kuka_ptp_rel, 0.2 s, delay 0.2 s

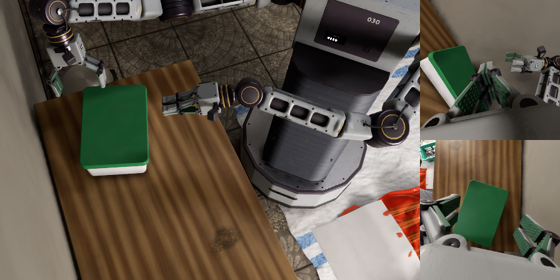R joints 79 55 -27 46 -112 113 -45, 637 -659 321, 25 34 -91, 51 -84 -17, 112. L joints 72 -9 -77 78 -154 30 -47, 575 -428 291, 46 -86 -20, 9 -18 98, 0. Torso joints 249. Camera 1203 -102 1362, -47 -14 -87, -38 92 5

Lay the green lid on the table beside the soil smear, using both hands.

R: PTP_REL {A1 4.13, A2 -2.24, A3 -2.02, A4 -6.49, A5 -2.50, A6 -0.74, A7 -3.12}
L: PTP_REL {A1 0.34, A2 -1.23, A3 -0.12, A4 -1.98, A5 0.38, A6 -0.71, A7 -0.33}
L: GRIP(0.1)
